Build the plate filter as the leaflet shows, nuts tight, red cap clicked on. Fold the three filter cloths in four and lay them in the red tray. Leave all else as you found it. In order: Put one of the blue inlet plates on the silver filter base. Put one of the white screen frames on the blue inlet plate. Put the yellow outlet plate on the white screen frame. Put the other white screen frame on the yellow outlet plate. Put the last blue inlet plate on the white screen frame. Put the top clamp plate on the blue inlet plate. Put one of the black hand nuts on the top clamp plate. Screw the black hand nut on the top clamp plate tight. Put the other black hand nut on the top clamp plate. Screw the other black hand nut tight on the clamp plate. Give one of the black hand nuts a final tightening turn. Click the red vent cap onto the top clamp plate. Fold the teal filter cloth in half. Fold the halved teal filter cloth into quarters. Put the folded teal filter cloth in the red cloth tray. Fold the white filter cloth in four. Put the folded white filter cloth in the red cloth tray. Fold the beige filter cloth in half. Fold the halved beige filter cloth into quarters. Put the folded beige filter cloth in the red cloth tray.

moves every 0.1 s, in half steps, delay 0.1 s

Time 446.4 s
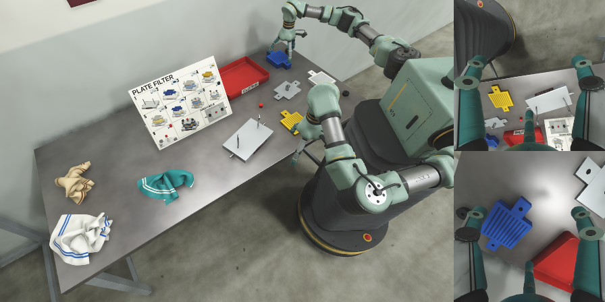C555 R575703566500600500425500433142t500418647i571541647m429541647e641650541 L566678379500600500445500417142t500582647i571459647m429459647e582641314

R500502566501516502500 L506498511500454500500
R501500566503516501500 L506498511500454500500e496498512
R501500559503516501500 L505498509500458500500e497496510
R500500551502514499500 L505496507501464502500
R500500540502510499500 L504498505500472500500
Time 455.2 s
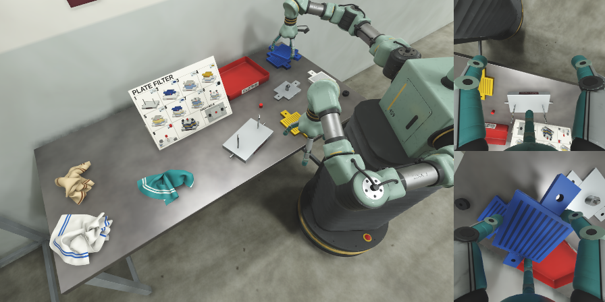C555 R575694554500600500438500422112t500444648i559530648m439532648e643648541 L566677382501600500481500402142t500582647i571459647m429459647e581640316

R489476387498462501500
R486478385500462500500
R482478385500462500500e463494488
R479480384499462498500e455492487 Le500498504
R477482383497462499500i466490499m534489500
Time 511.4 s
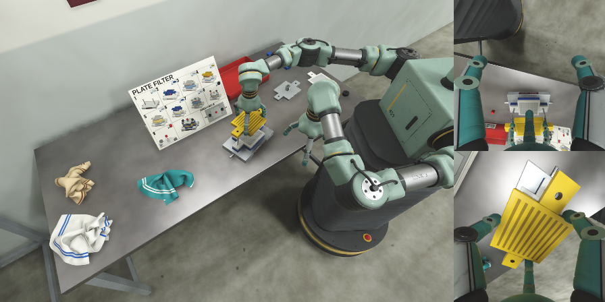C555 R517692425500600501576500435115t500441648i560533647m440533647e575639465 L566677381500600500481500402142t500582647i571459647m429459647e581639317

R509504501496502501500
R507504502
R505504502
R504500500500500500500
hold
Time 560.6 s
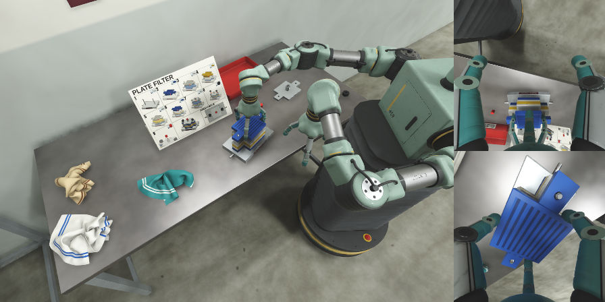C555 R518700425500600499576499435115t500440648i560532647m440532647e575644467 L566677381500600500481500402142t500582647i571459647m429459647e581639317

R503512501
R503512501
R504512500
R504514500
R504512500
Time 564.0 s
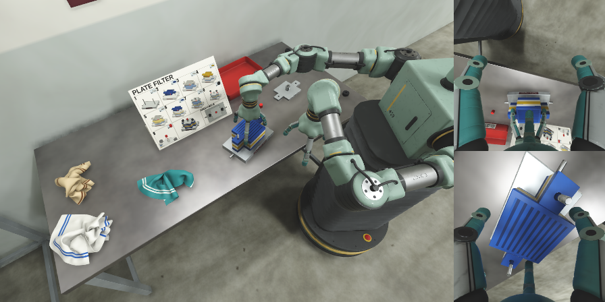C555 R518705425500600499576499435141t500422647i568539647m431539647e575648468 L567677381500600500481500402142t500582647i571459647m429459647e581639317

R502454499
R504430500
R504416500m500501500
R504430500i500501500
R504454500
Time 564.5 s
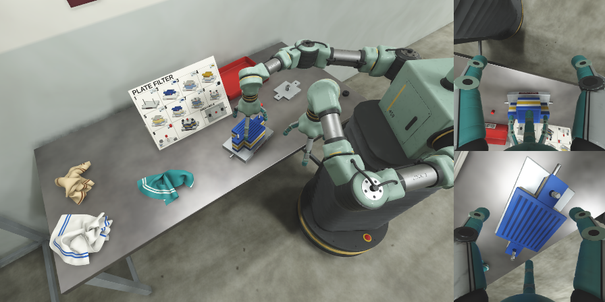C555 R518694425500600499576499435142t500421647i568539646m431540647e575640467 L567677381500600500481500402142t500582647i571459647m429459647e581639317

hold
hold
hold
R513496512
R524492525500502500500
R540488545
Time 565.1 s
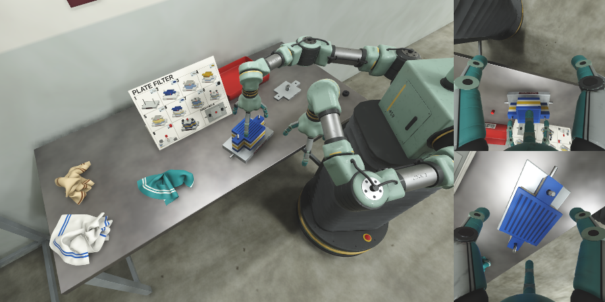C555 R518692426500600500576499435142t500421647i568540646m431540647e576639469 L566677381500600500481500402142t500582647i571459647m429459647e581639317

R553486561500504500500
R565486576
R571488586500504500500
R575488591
R576490593500504500500
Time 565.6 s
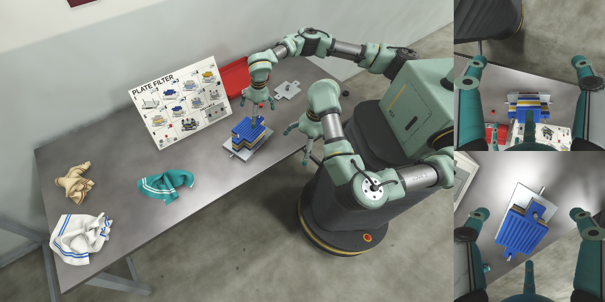C555 R529690439500600500574500433142t500421647i568540646m431540647e582638489 L567677382500600500481500402142t500582647i571459647m429459647e581639317

R576492593
R574494594
R572496594502504499500
R570496595
R569500598501504497500
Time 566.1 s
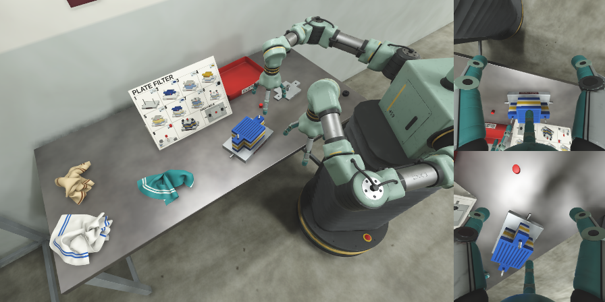C555 R543689457499600500573500431142t500421647i568540646m431540647e594639509 L567677382500600500481500402142t500582647i571459647m429459647e582639317

R569502598499504498500
R569506602
R568510605500504500500
R566516607
R565522608
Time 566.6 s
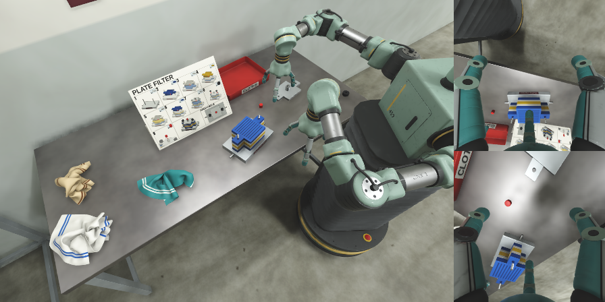C555 R556690477500600500571500430142t500421647i568540646m431540647e610641525 L567677382500600500481500402142t500582647i571459647m429459647e581639317

R563528604502502499500
R561532603502504499500
R558536596
R556540590
R551548583500502500500
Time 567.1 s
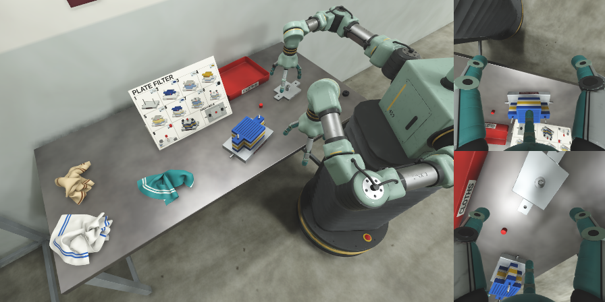C555 R567697498500600500570500428142t500421647i568540646m431540647e628645536 L567677382500600500481500402142t500582647i571459647m429459647e582639317

R548558576
R541574563
R534588549
R522592530
R514586514
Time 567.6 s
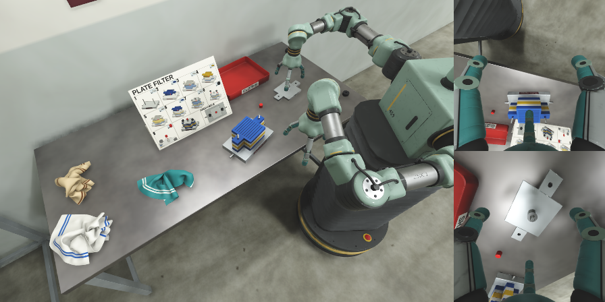C555 R575710511500600500569500428142t500421647i568540646m431540647e640649541 L567677382500600500481500402142t500582647i571459647m429459647e582639316

R506570504
R504552499
R501530497
hold
hold
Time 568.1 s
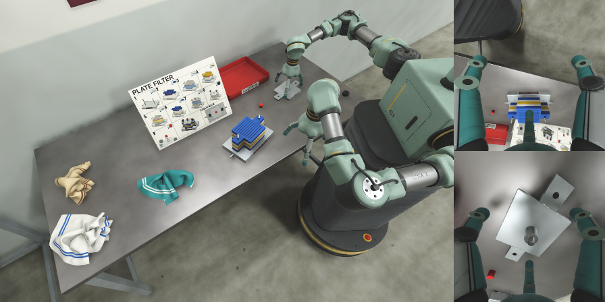C555 R576722513500600500569500428142t500421647i568540646m431540647e640652540 L566677382500600500481500402142t500582647i571459647m429459647e582640316

R504498499
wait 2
R501502497
R501506497
R501510497
R503512497
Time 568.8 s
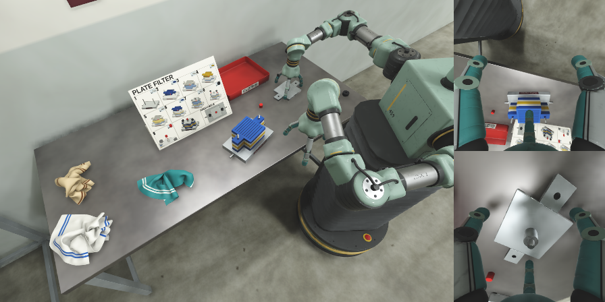C555 R576724513500600500569500428142t500421647i568540646m431540647e640652540 L567677382500600500481500402142t500582647i571459647m429459647e582639316

R503512497
R503510497500502500500
R501506497
hold
hold
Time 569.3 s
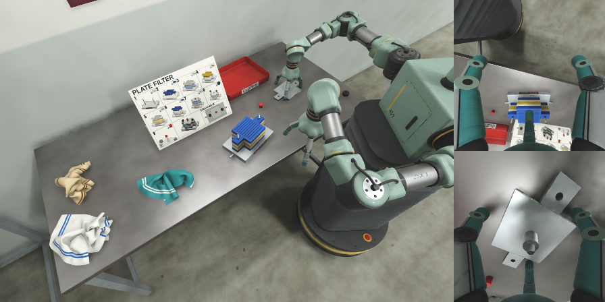C555 R576726513500600500568500427142t500421647i568540646m431540647e640653540 L567677382500600500481500402142t500582647i571459647m429459647e582639316

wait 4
R501496497
hold
hold
hold
R503496497
hold
hold
hold
Rt500505500i496497500m504498500
hold
Ri496497500
Rt500502500i496498500m503498500
Rt500502500i496498500m503498500
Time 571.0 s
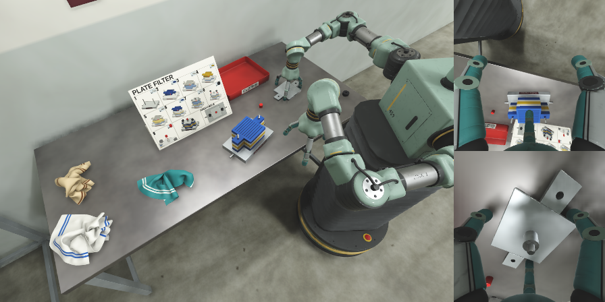C555 R576726512500600500568500427132t500427647i563536647m436537647e639653540 L567677382500600500481500402142t500582647i571459647m429459647e582639316

Rt500502500i499500500m503498500
Rt500503499m503498499
Ri501501500m503498499
Rt500503500m499500500
Rt500503500
Rt500503500
Ri499500500
Rt500502500
hold
Rm500501500
Rt500498500i499499500
Rt500502501i491495502m508496501
Rt500511502i480489503m519489503
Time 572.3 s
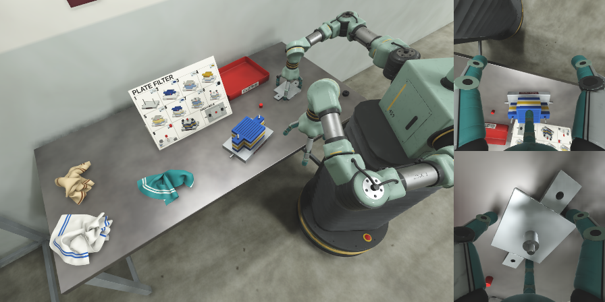C555 R576726512500600500568500427124t500434647i563536646m438536647e639653540 L567677382500600500481500402142t500582647i571459647m429459647e582639316

Rt500521501i469482502m530483501
Rt500521500i467482500m532482500
Ri467484500
Rm532485500
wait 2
R501484497
R501466497
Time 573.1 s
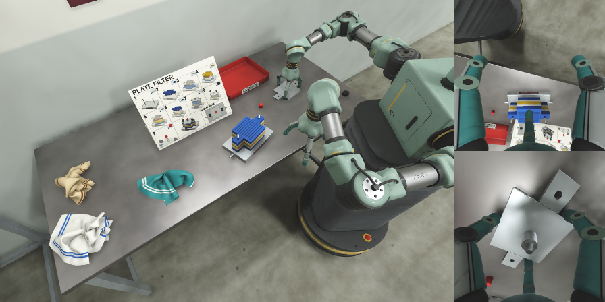C555 R576726512500600500568500427115t500440648i560532647m441532648e639653540 L567677382500600500481500402142t500582647i571459647m429459647e582639317

R501442497
R500420496
R497402486500498500500
R489394476
R477394455i466485500m532486500
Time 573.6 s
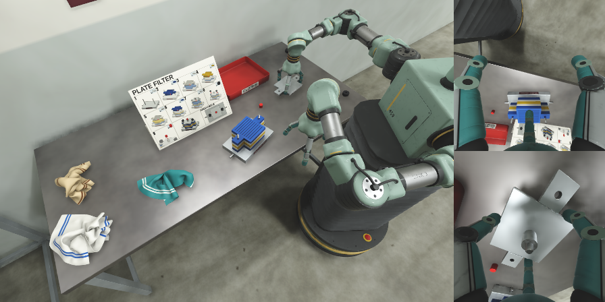C555 R576715512500600500569500427115t500440648i561532647m441532648e640651541 L567677382500600500481500402142t500582647i571459647m429459647e582639316

R466402438500498500500
R460416423500496500500
R456430418
R455444416500496500500
R452452413e412474454
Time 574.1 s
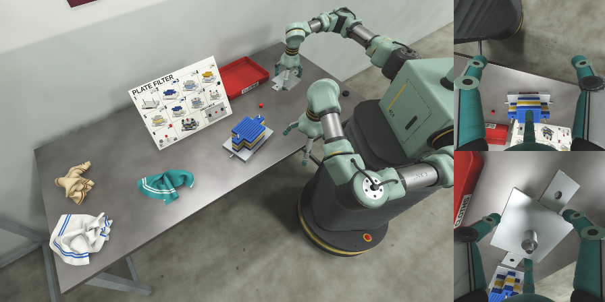C555 R567698498500600500570500429115t500440648i560532647m441532648e627646536 L566678382501600500481500402142t500582647i571459647m429459647e582639316

R451458410500496500500
R447462405i466486499m533487499
R445464401500496500500
R442468398500496500500
R442472398
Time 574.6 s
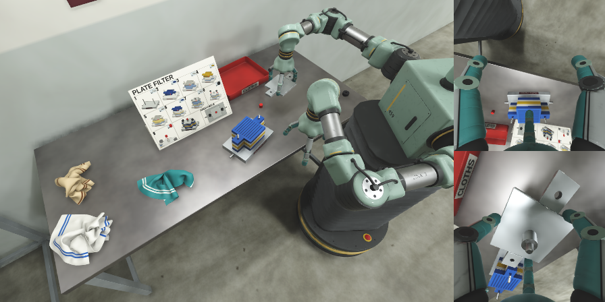C555 R557692480500600500572500431115t500440648i560532647m441532648e610642525 L566677382501600500481500402142t500582647i571459647m429459647e582640317

R440476399500496500500
R440480399
R439486401501496502500
R438490404i466487499
R436492405501496502500
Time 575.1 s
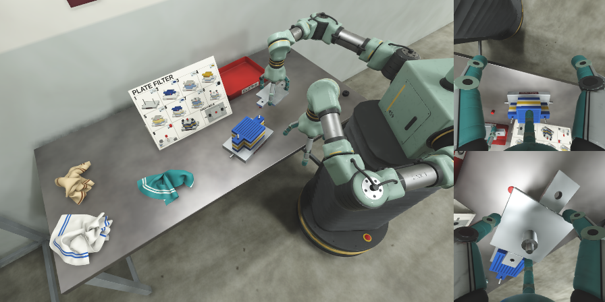C555 R545689463501600500573499432115t500440648i560532647m441532648e597639513 L566677382500600500481500402142t500582647i571459647m429459647e582639317

R434494405
R434494405m534488499
R435496407498498501500
R435494407
R435496409501496502500
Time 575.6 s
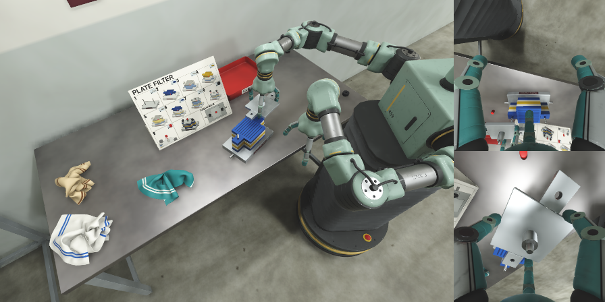C555 R532689445501600500574499433114t500441648i560533647m441532648e585638494 L566677382500600500481500402142t500582647i571459647m429459647e582639317

R438496410i465487499
R446502420
R455508432
R467514446
R477514462
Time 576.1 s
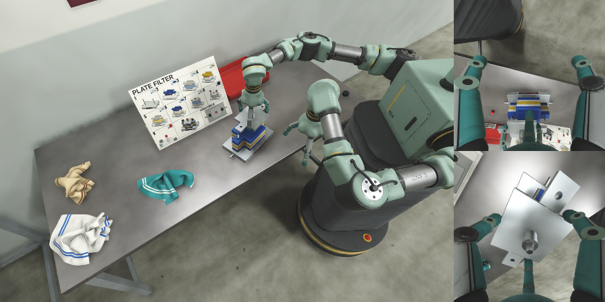C555 R520691428501600500576500434114t500441648i560533647m441532648e576638470 L566677381500600500481500402142t500582647i571459647m429459647e582639317

R487508477
R496502489
Rt500516499m535489499
hold
hold
Ri464488499m535488499
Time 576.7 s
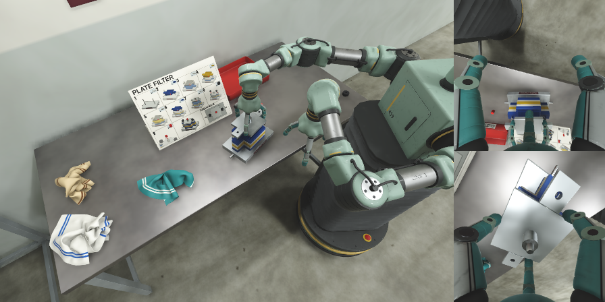C555 R517693425500600500576500435114t500441648i560533647m441533648e575639466 L566677382500600500481500402142t500582647i571459647m429459647e582639317

hold
hold
R505494502
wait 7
Rt500514500i464489500m534489500
hold
Rt500516500i468483500m531484500
R504496499
R504498499
R504500499
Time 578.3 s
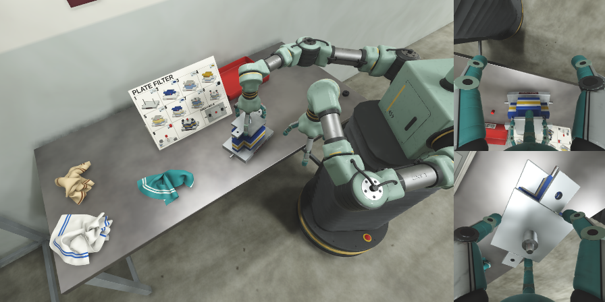C555 R517693425500600500576500435114t500441648i560532647m440531648e575639466 L566677381500600500481500402142t500582647i571459647m429459647e582639317

R506502500
R506502500
R504504500
R504506500
R504508500
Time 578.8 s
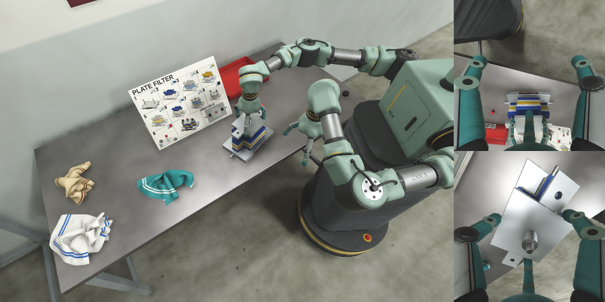C555 R518695425500600500576500434114t500441648i560532647m440531648e575640466 L566677382500600500481500402142t500582647i571459647m429459647e582639317

R504510500
R504510500
R504510500
R504510499
R504510499
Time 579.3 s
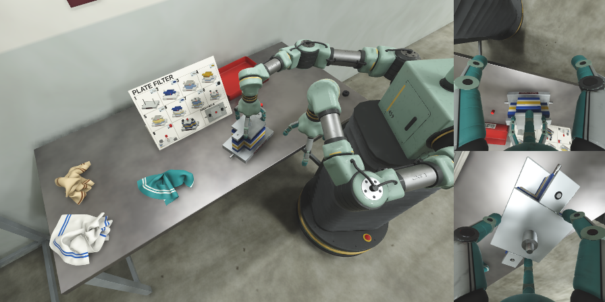C555 R518698425500600500576500435114t500441648i560532647m440531648e575642467 L566677382500600500481500402142t500582647i571459647m429459647e582639317

R504510499
R504510500
R504510500
R504510500
R504508500
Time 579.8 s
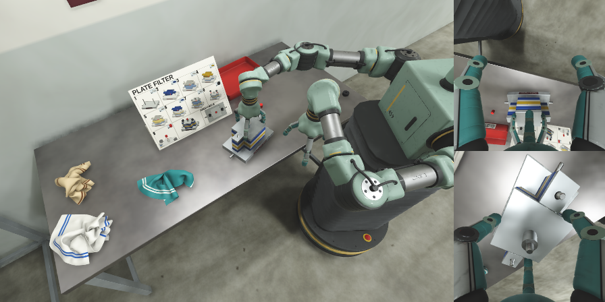C555 R518701425500600500576500435114t500441648i560532647m440531648e575644467 L566677381500600500481500402142t500582647i571459647m429459647e582639317

R504504500
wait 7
R504504500t500517499
Rt500512500i473487501m526488501
Rt500501502i486495504m513496503
Rt500486501i500503502m499504502
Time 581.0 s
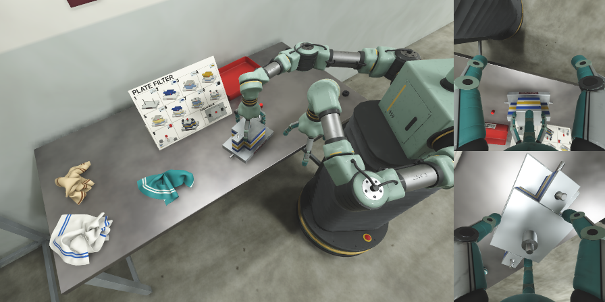C555 R518702425500600500576500435115t500440648i561532648m440531648e575645467 L567677381500600500481500402142t500582647i571459647m429459647e582639317

Rt500480499i509508500m493507500
Rt500480497i510509498m493508499
Rt500490498m492507498
Rt500496498
Rt500499499
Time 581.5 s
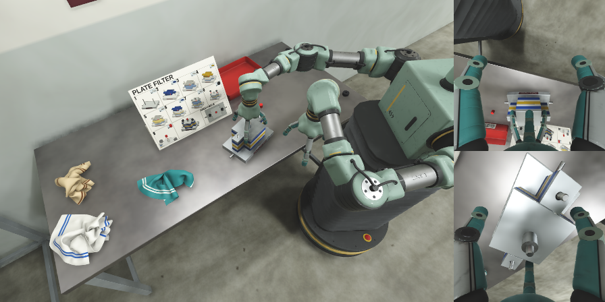C555 R518703425500600500576500435142t500418647i570541647m430541647e575645467 L566678381501600500481500402142t500582647i571459647m429459647e582639317

R504494500
R503480501
R503462501
R502434499
R504414499
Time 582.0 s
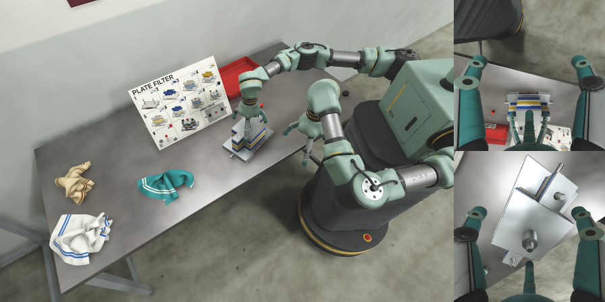C555 R518700425500600500576500435142t500418646i571541647m429541647e575644467 L566677382500600500481500402142t500582647i571459647m429459647e582639317

R504414500500502500500
R508426505500506500500
R520446520500514500500
R535462540500520500500
R553474567498524501500
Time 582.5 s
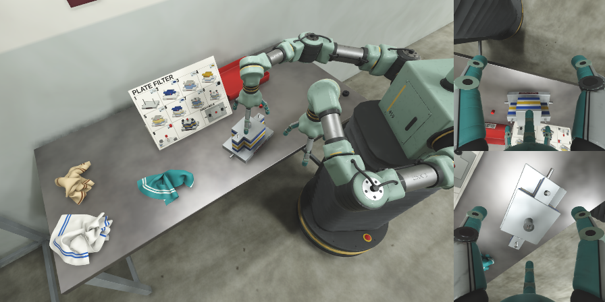C555 R519685427500600500572500430142t500418646i571541647m429541647e576634469 L566677381500600500481500402142t500582647i571459647m429459647e582639317

R568482590498526501500
R579486607498528501500
R585488615499528498500
R583490616499528498500
R579492611499528498500
